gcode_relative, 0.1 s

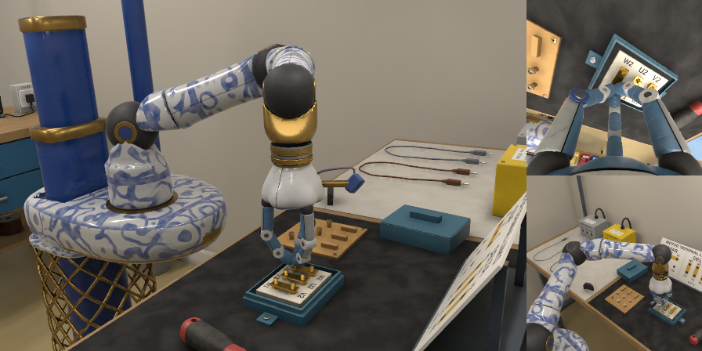R 539 -128 49, 1 -1 -100, 0 -100 1, 0, tips 0 -5 145, 7 4 146, -6 5 145. Base. Camera 900 -715 402, -55 78 -31, 83 56 -5

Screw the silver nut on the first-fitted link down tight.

G91 G1 X-0.6 Y0.7 Z-0.1 A-0.1 B0.1 C-11.6 S0.0
